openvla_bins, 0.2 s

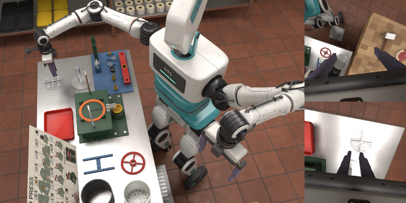R -545 -165 1698, -1 58 82, -22 -80 56, 27. L 219 209 1042, -1 57 82, 64 63 -43, 128. Base. Camera 1409, 1 -57 -82

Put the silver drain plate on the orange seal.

118 131 155 128 126 125 54 128 128 128 128 128 128 255 128 128 128
